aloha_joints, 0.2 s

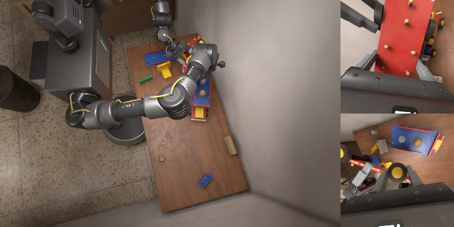R joints 108 5 -107 72 -67 29 -31, 586 -10 380, -5 25 -97, 23 -94 -25, 51. L joints 94 36 -120 126 -6 -52 -152, 560 84 327, 72 -48 -50, -51 11 -85, 100. Torso joints 882. Camera 402 -460 1310, 2 24 -97, 100 -7 0
[1.633, 0.626, -2.096, 2.195, -0.113, -0.903, -2.657, 0.90, 1.881, 0.084, -1.865, 1.265, -1.169, 0.512, -0.535, 0.46, 0.882]

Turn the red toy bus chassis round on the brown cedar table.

[1.636, 0.624, -2.097, 2.196, -0.118, -0.905, -2.656, 0.81, 1.882, 0.089, -1.862, 1.264, -1.167, 0.515, -0.539, 0.60, 0.882]
